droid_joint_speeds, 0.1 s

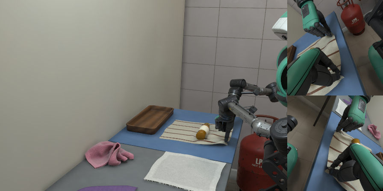R joints 22 44 -38 133 59 -73 -21, 319 -46 32, 0 1 -100, 20 98 1, 0, tips 15 38 125, 17 51 126, 6 45 63, -10 43 56, -22 42 51. L joints 14 63 -29 136 74 -62 -30, 313 124 32, 0 0 -100, -20 98 0, 0, tips 13 -39 125, 17 -51 125, 7 -45 63, -10 -43 56, -22 -42 51. Torso joints 236. Base. Camera 168 1478 584, 36 -89 -26, -92 -38 2

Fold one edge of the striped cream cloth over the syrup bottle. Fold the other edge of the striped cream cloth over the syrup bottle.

[-0.10, 0.08, 0.02, 0.11, 0.03, 0.00, 0.07, 1.00, 0.000, 0.000, 0.000, 0.000, 0.000, 0.000, 0.000, 0.000, 0.000, 0.000, 0.000, 0.000, 0.000, 0.000, 0.000, -0.04, 0.08, 0.03, 0.03, 0.14, -0.05, 0.04, 1.00, 0.000, 0.000, 0.000, 0.000, 0.000, 0.000, 0.000, 0.000, 0.000, 0.000, 0.000, 0.000, 0.000, 0.000, 0.000, 0.000, 0.000, 0.000, 0.00]
